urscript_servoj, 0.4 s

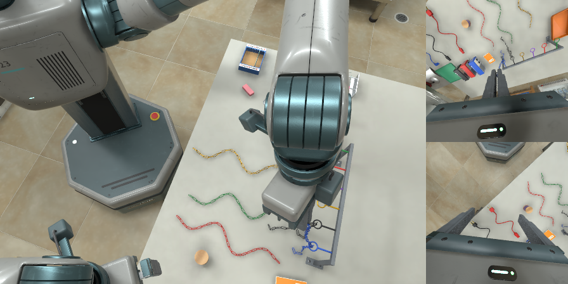R joints 103 4 -87 72 -79 98 -111, 640 63 178, 0 0 -100, 0 100 0, 128. L joints -36 134 47 92 109 -78 66, 658 404 300, 31 11 -94, -53 85 -8, 5. Torso joints 508. Camera 678 240 797, -38 13 -92, 35 94 -1
servoj([1.8063, 0.0716, -1.5131, 1.2575, -1.3702, 1.7117, -1.9335]) # right
rq_move(0) # right
servoj([-0.6203, 2.3441, 0.8137, 1.6044, 1.9039, -1.3632, 1.1587]) # left
rq_move(246) # left
set_torso([0.508])

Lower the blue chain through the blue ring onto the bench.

servoj([1.8059, 0.0703, -1.5135, 1.2556, -1.3707, 1.7116, -1.9343]) # right
servoj([-0.6579, 2.3484, 0.7917, 1.8093, 1.9325, -1.2988, 1.3282]) # left
rq_move(255) # left
